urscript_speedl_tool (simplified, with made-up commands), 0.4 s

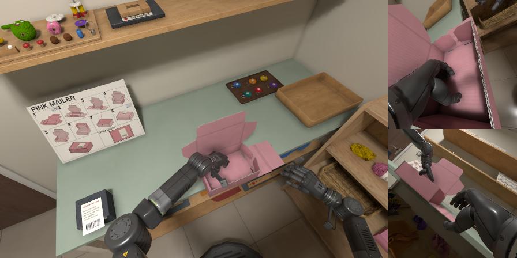R 365 786 308, -59 57 57, -47 -82 33, 50, tips 15 14 124, 21 79 125, 4 79 126, -12 79 121, -28 82 110. L 79 803 357, 0 100 1, -72 1 -70, 55, tips 16 -13 124, 21 -82 125, 4 -84 125, -12 -85 122, -28 -87 109. Base. Camera 1640, -4 80 60, 100 4 0

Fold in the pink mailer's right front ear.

right: speedl(in_tool([0.021, -0.133, 0.105, -0.37, 0.10, -0.15]), a=5)
right: rq_move(124)
right: set_thumb([0.000, 0.000, 0.000])
right: set_index([0.000, 0.000, 0.000])
right: set_middle([0.000, 0.000, 0.000])
right: set_ring([0.000, 0.000, 0.000])
right: set_little([0.000, 0.000, 0.000])
left: speedl(in_tool([0.000, 0.000, 0.000, 0.00, 0.00, 0.00]), a=5)
left: rq_move(100)
left: set_thumb([0.000, 0.000, 0.000])
left: set_index([0.000, 0.000, 0.000])
left: set_middle([0.000, 0.000, 0.000])
left: set_ring([0.000, 0.000, 0.000])
left: set_little([0.000, 0.000, 0.000])
set_base([0.000, 0.000, 0.000])
